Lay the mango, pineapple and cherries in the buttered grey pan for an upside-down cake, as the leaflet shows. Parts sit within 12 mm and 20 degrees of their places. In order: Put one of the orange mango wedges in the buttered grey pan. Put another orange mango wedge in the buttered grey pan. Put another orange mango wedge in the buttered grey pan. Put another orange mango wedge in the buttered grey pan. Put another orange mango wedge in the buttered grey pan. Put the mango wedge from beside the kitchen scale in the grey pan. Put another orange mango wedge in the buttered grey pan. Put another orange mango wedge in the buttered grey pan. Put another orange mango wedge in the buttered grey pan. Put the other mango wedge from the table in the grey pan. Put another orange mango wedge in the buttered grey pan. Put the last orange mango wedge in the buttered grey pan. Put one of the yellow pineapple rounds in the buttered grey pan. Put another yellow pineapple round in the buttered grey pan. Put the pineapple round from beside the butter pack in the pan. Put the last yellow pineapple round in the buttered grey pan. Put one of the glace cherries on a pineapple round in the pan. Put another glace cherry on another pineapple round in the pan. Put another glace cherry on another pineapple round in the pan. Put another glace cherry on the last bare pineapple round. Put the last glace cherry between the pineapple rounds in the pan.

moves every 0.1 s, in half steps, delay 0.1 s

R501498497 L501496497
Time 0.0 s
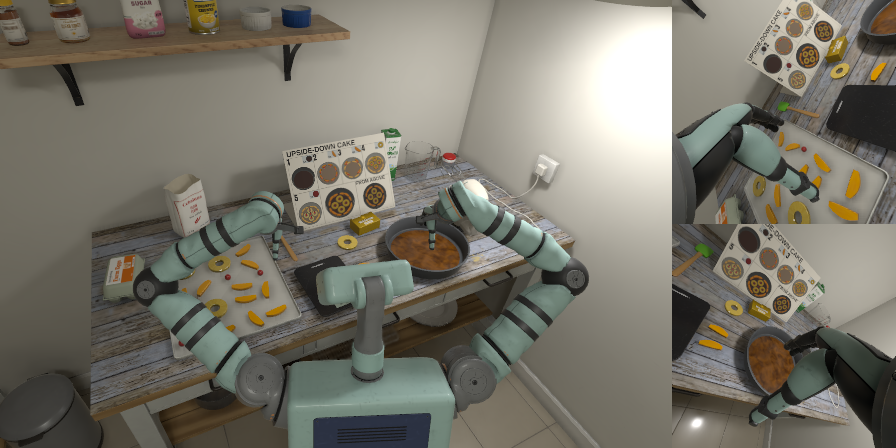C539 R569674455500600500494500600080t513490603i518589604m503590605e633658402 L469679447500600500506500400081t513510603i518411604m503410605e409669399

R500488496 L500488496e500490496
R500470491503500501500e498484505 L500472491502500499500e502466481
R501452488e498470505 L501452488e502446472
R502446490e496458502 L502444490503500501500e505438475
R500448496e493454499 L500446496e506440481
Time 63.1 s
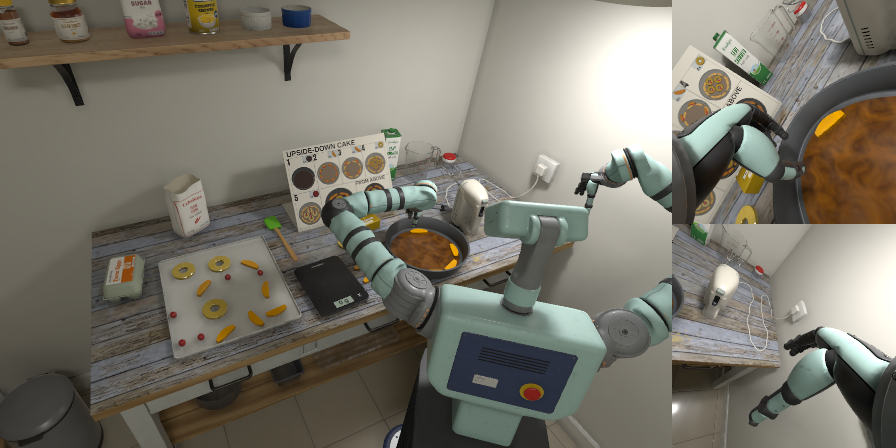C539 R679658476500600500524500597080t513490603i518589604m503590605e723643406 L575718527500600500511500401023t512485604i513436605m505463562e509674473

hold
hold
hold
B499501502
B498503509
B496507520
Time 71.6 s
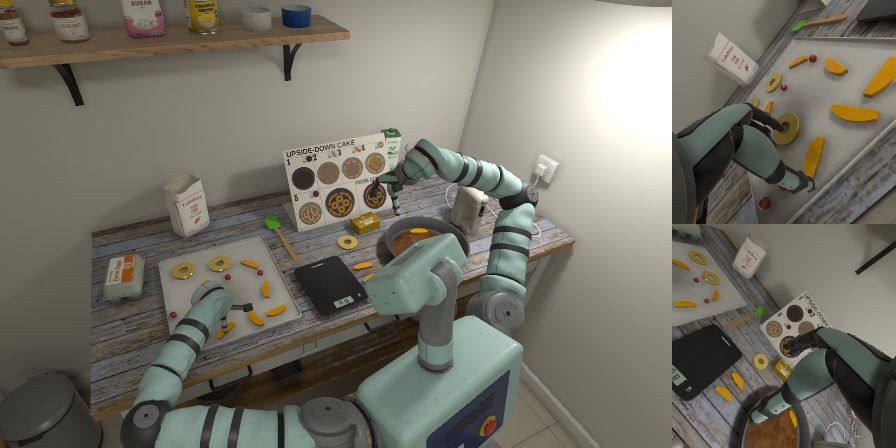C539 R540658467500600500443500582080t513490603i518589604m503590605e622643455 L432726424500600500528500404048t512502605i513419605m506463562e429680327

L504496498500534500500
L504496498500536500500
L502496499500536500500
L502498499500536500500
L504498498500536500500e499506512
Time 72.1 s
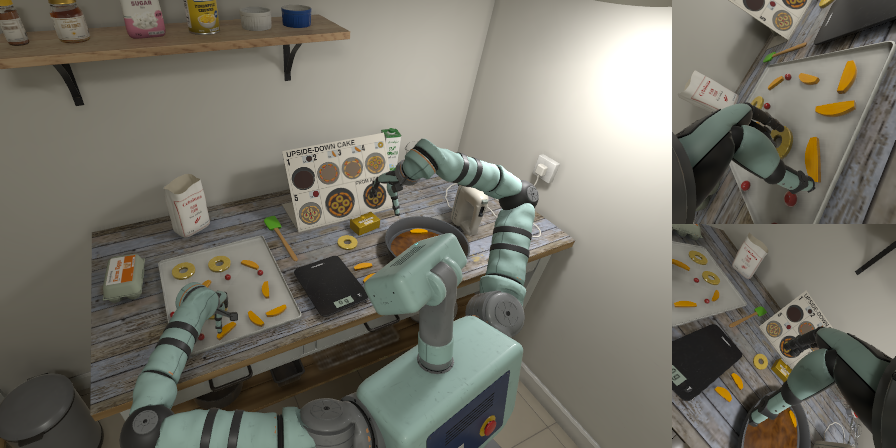C539 R540658467500600500443500582080t513490603i518589604m503590605e622643455 L432726424500600500494500400048t512502605i513419605m506463562e428682327

L504496498500536500500
L503496496500536500500
L503498496500536500500
L504498498500534500500
L502496499500532500500
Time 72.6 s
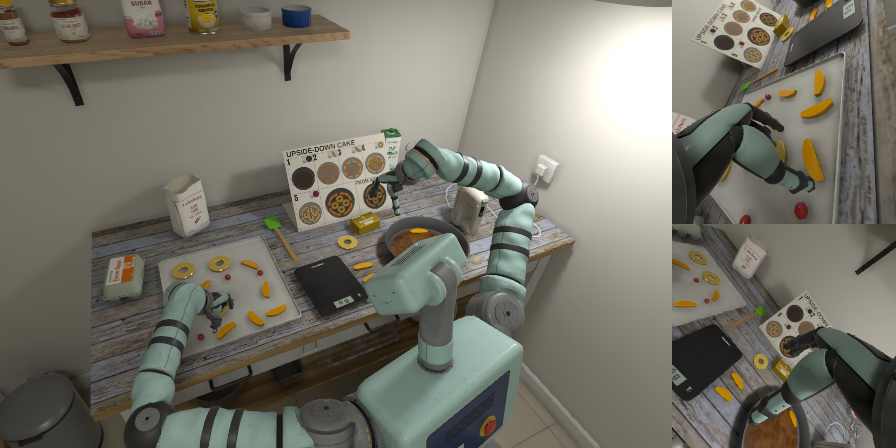C539 R540658467500600500443500582080t513490603i518589604m503590605e622643455 L433726423501600500464500407048t512502605i513419605m506463562e428684329

L502498499500526500500
L502496499500520500500
hold
hold
L501498497501500502500
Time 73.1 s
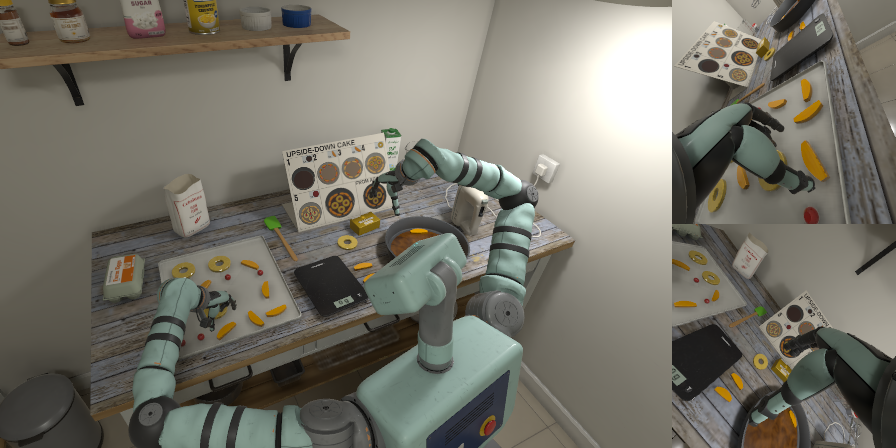C539 R540658467500600500443500582080t513490603i518589604m503590605e622643455 L433725424501600500447500415048t512502605i513419605m506463562e428687333

hold
hold
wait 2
L504516498500502500500
L503536501498504501500
L502546499
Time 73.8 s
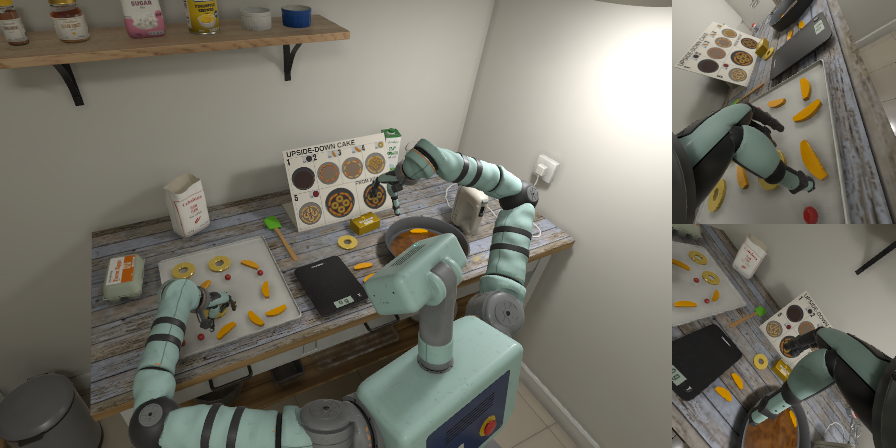C539 R540658467500600500443500582080t513490603i518589604m503590605e622643455 L433729423500600500446500416048t512502605i513419605m506463562e428689333

L502546499500502500500
L502538499
L501526497
hold
L504500498
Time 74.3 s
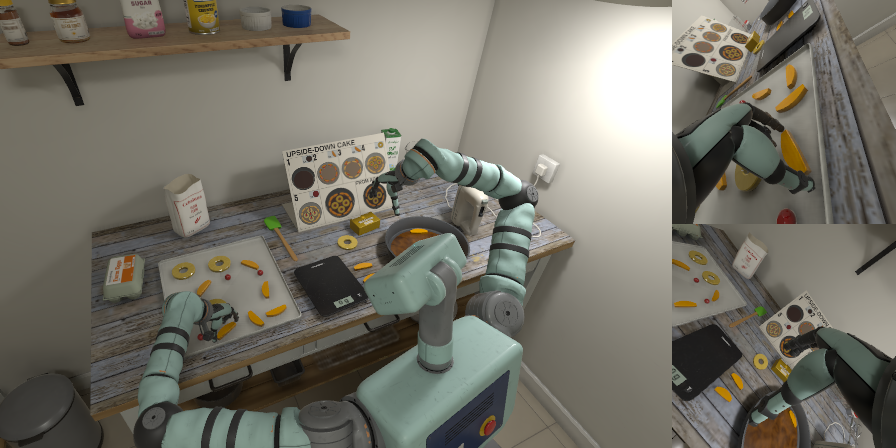C539 R540658467500600500443500582080t513490603i518589604m503590605e622643455 L433739423500600500445500416048t512502605i513419605m506463562e428693333

hold
L502498499t500495500i500504500
hold
Li500504500
Lt500496500i500504500
Lt500499500i500501500
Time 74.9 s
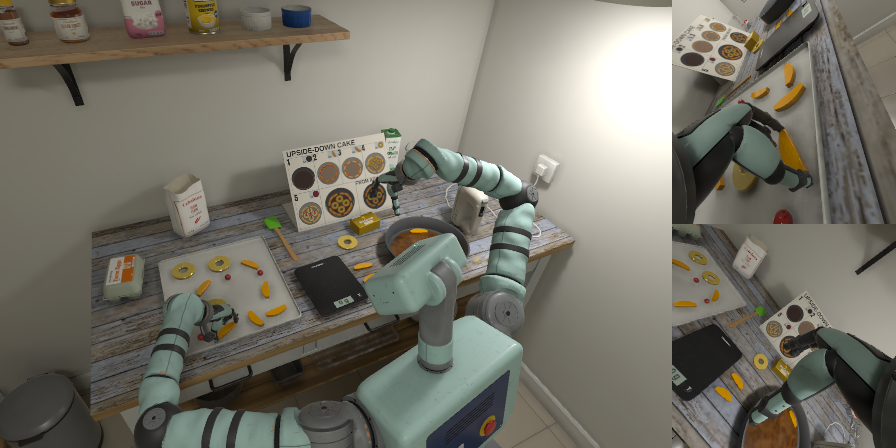C539 R540658467500600500443500582080t513490603i518589604m503590605e622643455 L433739424500600500445500416042t512498605i513423605m506463562e428694333

Lt500495500i500504500m500500499
Lt500492501i500507501m500500497
hold
L502492499t501492500i501509500m500500497
L502484499m500500497
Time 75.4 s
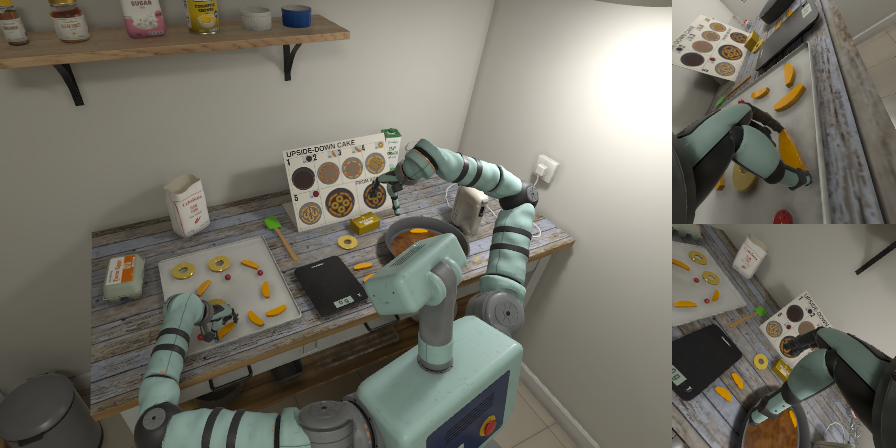C539 R540658467500600500443500582080t513490603i518589604m503590605e622643455 L433739424500600500445500416040t512496605i512424606m506463560e428694333

L502474499
L502462499t500492500i500507500m500500497
L506446495500502500500
L512430487500504500500
L523424479500512500500m500500498
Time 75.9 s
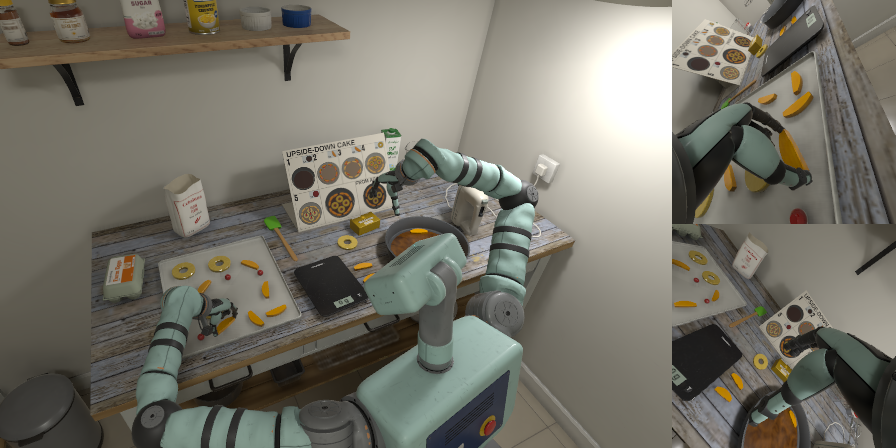C539 R540658467500600500443500582080t513490603i518589604m503590605e622643455 L433731423500600500445500417039t513496605i513426605m506463556e428690333

L542430468500522500500e501464488
L548452480499528498500
L540476513499530498500m500499499
L523496542500526500500
L505510554500516500500
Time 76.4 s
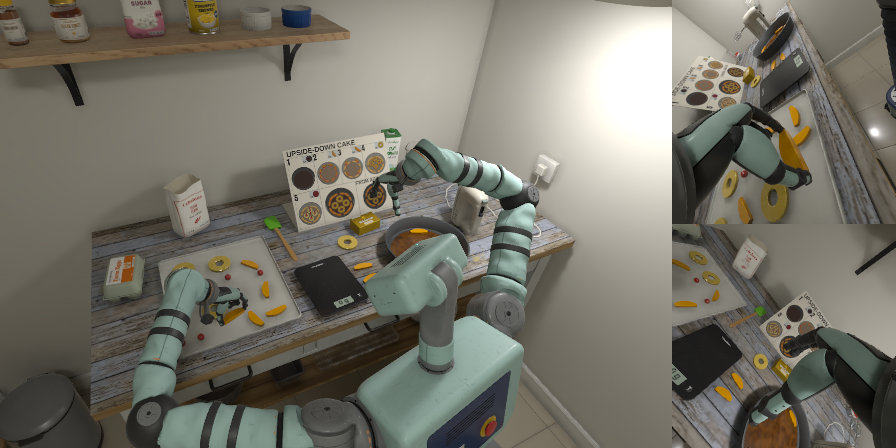C539 R540658467500600500443500582080t513490603i518589604m503590605e622643455 L443717421500600500427500431039t513496605i513426605m506463553e429684338

L496512542
L500504518500502500500
L503498501
hold
hold
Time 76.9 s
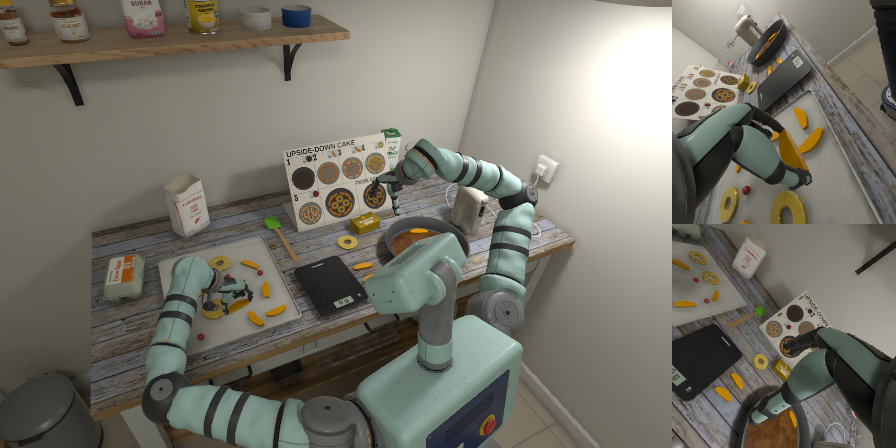C539 R540658467500600500443500582080t513490603i518589604m503590605e622643455 L443719429500600499424500435040t513496605i513426605m506462553e430686344

hold
hold
L499498498
hold
hold
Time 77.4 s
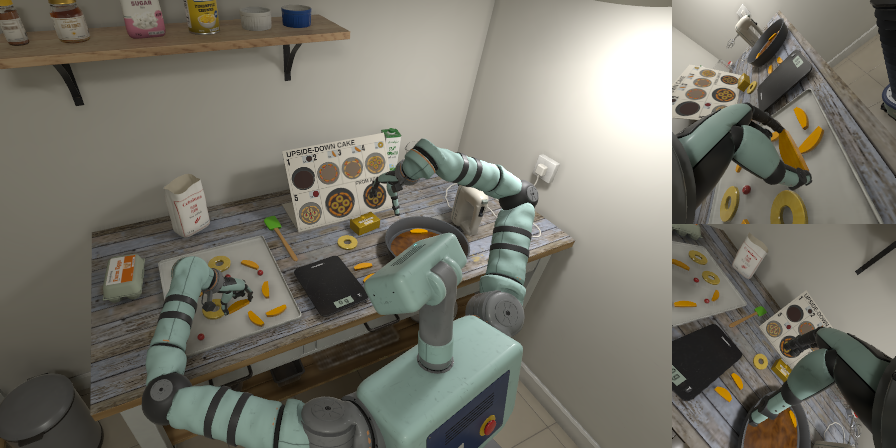C539 R540658467500600500443500582080t513490603i518589604m503590605e622643455 L442719429500600499424500435040t513496605i513426605m506462553e430686344

hold
L502498499
hold
B502498495
B505495485
B508491475
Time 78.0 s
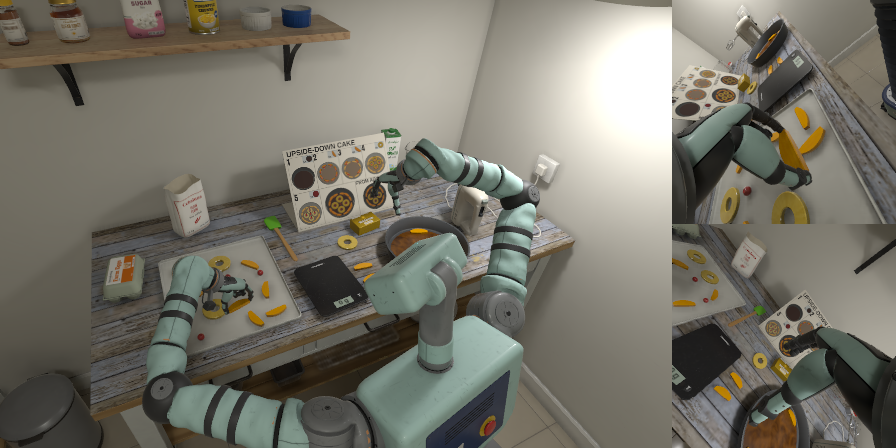C539 R542658468501600500444500583080t513490603i518589604m503590605e625643455 L444719432501600500423500437040t513496605i513426605m506462553e430686349

B511487465
B514484455
B517481446
B519477439
B521475433
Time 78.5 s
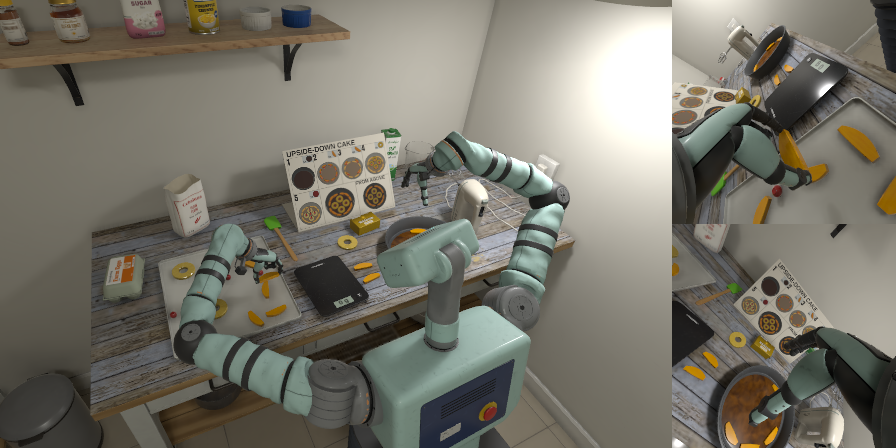C539 R569658483500600500461500592080t513490603i518589604m503590605e648643455 L466720466500600499412500452040t513496605i513426605m506462553e437686386

B522473429
B523472425
B523471423
B523471422
B523472423
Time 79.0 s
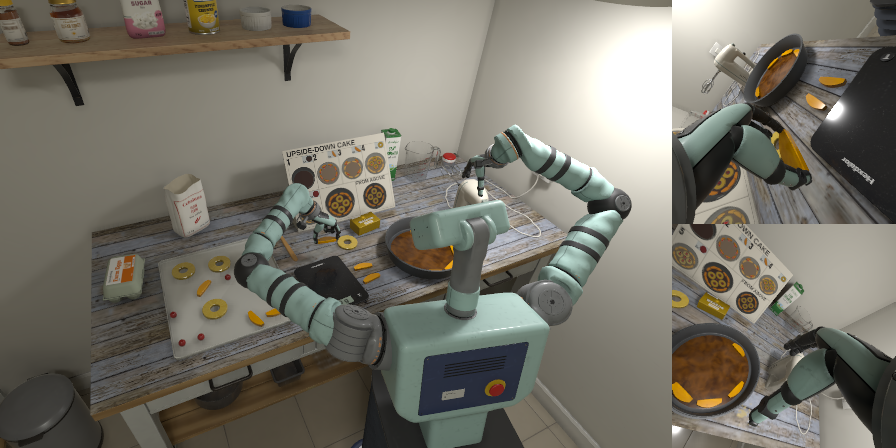C539 R612658495500600499485501599080t513490603i518589604m503590605e677643448 L507720504500600499403500476040t513496605i513426605m506462553e455686429

B523473426
B522474430
B520476436
B518478442
B515481450
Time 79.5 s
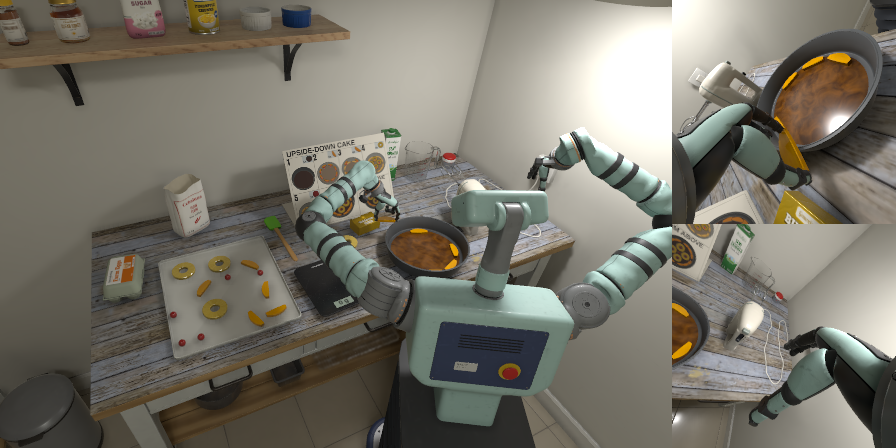C539 R661658494500600499515501599080t513490603i518589604m503590605e712643429 L564720533500600499400500505040t513496605i513426605m506462553e496686480

B513485459
L496496496502500499500 B510489468
B507493479
B503496489
hold
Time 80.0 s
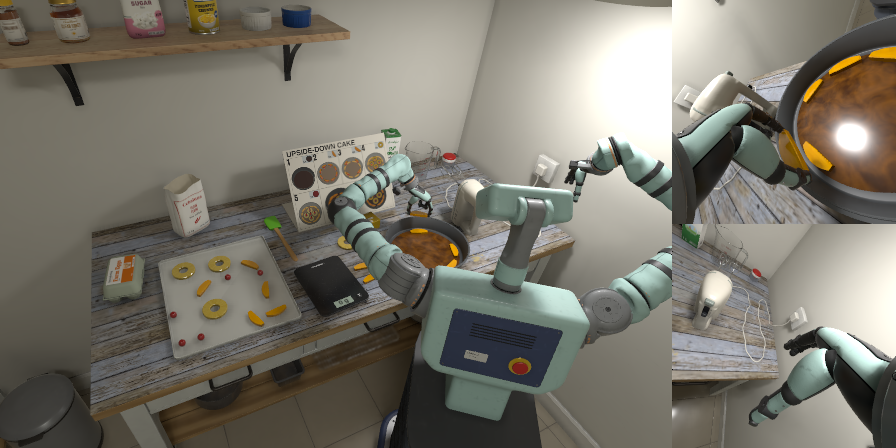C539 R679658490500600500525500597080t513490603i518589604m503590605e722643420 L586719539500600500401500516040t513496605i513426605m506462553e512686493

hold
hold
hold
hold
hold
